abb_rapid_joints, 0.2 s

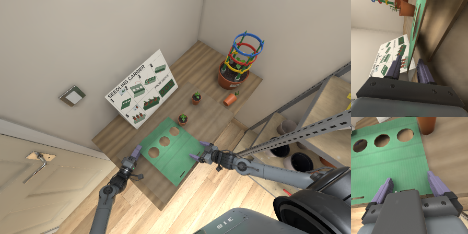R joints -25 40 -37 95 6 -5 37, 284 -209 48, 63 39 -67, 36 -91 -20, 94. L joints 3 18 -30 54 -28 34 84, 440 88 69, 61 -77 -19, -7 18 -98, 42. Torso joints 771. Base. Head -28 69. Camera 210 -26 959, 32 -17 -93, -46 -89 0
T_ROB_R: MoveAbsJ [-25.2,40.5,-37.5,94.7,6.2,-4.9,37.1], vmax, fine, tool0;
T_ROB_R: g_MoveTo 94.0;
T_ROB_L: MoveAbsJ [3.4,17.8,-30.1,53.6,-28.4,34.3,83.8], vmax, fine, tool0;
T_ROB_L: g_MoveTo 42.1;
Set_torso [771.1];
Set_base [0.0,0.0,0.0];
Set_head [-27.6,68.7];

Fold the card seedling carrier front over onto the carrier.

T_ROB_R: MoveAbsJ [-25.1,40.4,-37.6,94.4,5.6,-4.8,37.7], vmax, fine, tool0;
T_ROB_L: MoveAbsJ [4.5,16.8,-30.6,52.2,-28.2,34.0,83.6], vmax, fine, tool0;
Set_base [-0.1,0.0,0.0];
